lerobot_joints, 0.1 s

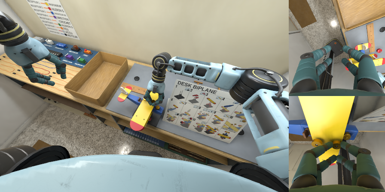R joints 81 21 -92 88 -76 88 -10, 395 -18 211, -37 9 -92, -25 -97 0, 15, tips 18 -16 130, 19 16 131, -19 5 126, -19 -7 126. L joints 111 85 -84 120 -74 112 1, 359 357 416, 0 0 -100, 80 -60 0, 26, tips 19 21 131, 19 -21 131, -19 -21 131, -19 21 131. Torso joints 856. Base. Head 5 57. Camera 124 7 692, 54 4 -84, 8 -100 0
{"right_j1.pos": 80.9, "right_j2.pos": 21.1, "right_j3.pos": -92.3, "right_j4.pos": 88.0, "right_j5.pos": -76.2, "right_j6.pos": 87.6, "right_j7.pos": -9.7, "right_grip.pos": 14, "right_thumb_x.pos": 18.4, "right_thumb_y.pos": -16.0, "right_thumb_z.pos": 130.2, "right_index_x.pos": 18.6, "right_index_y.pos": 15.7, "right_index_z.pos": 130.6, "right_middle_x.pos": -18.6, "right_middle_y.pos": 5.1, "right_middle_z.pos": 125.5, "right_ring_x.pos": -18.6, "right_ring_y.pos": -7.0, "right_ring_z.pos": 125.6, "left_j1.pos": 110.6, "left_j2.pos": 84.6, "left_j3.pos": -83.6, "left_j4.pos": 119.6, "left_j5.pos": -74.3, "left_j6.pos": 112.1, "left_j7.pos": 1.1, "left_grip.pos": 23, "left_thumb_x.pos": 18.6, "left_thumb_y.pos": 21.0, "left_thumb_z.pos": 130.6, "left_index_x.pos": 18.6, "left_index_y.pos": -21.5, "left_index_z.pos": 131.0, "left_middle_x.pos": -18.6, "left_middle_y.pos": -20.7, "left_middle_z.pos": 131.0, "left_ring_x.pos": -18.6, "left_ring_y.pos": 20.5, "left_ring_z.pos": 130.7, "t1.pos": 856.2, "forward.pos": 0.0, "left.pos": 0.0, "turn_left.pos": 0.0, "pan.pos": 4.6, "tilt.pos": 57.2}

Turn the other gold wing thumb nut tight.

{"right_j1.pos": 81.0, "right_j2.pos": 20.1, "right_j3.pos": -92.4, "right_j4.pos": 87.5, "right_j5.pos": -76.1, "right_j6.pos": 89.1, "right_j7.pos": -14.0, "right_grip.pos": 17, "right_thumb_x.pos": 18.5, "right_thumb_y.pos": -18.4, "right_thumb_z.pos": 130.2, "right_index_x.pos": 18.6, "right_index_y.pos": 18.9, "right_index_z.pos": 130.6, "right_middle_x.pos": -18.6, "right_middle_y.pos": 12.7, "right_middle_z.pos": 126.6, "right_ring_x.pos": -18.6, "right_ring_y.pos": -14.1, "right_ring_z.pos": 126.7, "left_j1.pos": 110.6, "left_j2.pos": 84.8, "left_j3.pos": -83.6, "left_j4.pos": 119.7, "left_j5.pos": -74.3, "left_j6.pos": 112.1, "left_j7.pos": 1.0, "left_grip.pos": 24, "left_thumb_x.pos": 18.6, "left_thumb_y.pos": 21.8, "left_thumb_z.pos": 130.6, "left_index_x.pos": 18.6, "left_index_y.pos": -21.2, "left_index_z.pos": 130.9, "left_middle_x.pos": -18.6, "left_middle_y.pos": -20.9, "left_middle_z.pos": 131.0, "left_ring_x.pos": -18.6, "left_ring_y.pos": 20.1, "left_ring_z.pos": 130.5, "t1.pos": 856.2, "forward.pos": 0.0, "left.pos": -0.1, "turn_left.pos": 0.0, "pan.pos": 4.5, "tilt.pos": 57.2}
